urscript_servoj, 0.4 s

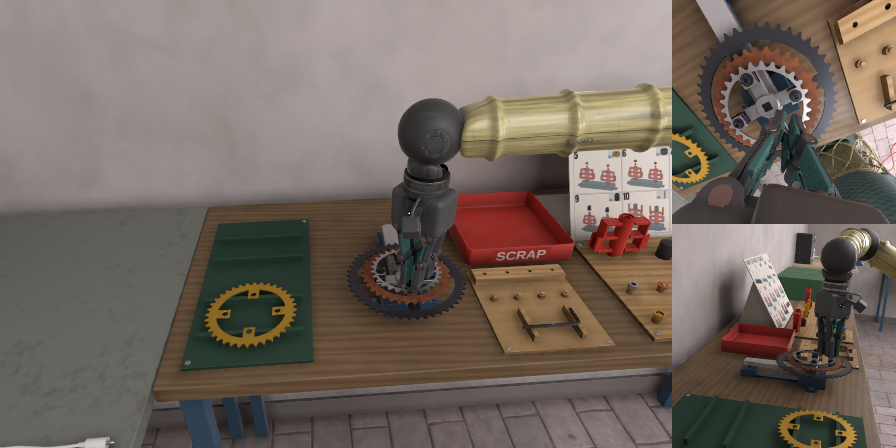R joints 120 34 77 110 115 86 -53, 643 -32 96, 0 0 -100, -81 -58 0, 8. Torso joints 430. Camera 119 229 558, 81 -20 -55, -25 -97 -2
servoj([2.0949, 0.5850, 1.3403, 1.9165, 2.0030, 1.4960, -0.9264])
rq_move(238)
set_torso([0.430])

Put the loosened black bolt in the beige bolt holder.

servoj([2.0054, 0.5744, 1.4409, 1.8974, 1.9486, 1.5593, -1.7581])
rq_move(255)
set_torso([0.432])
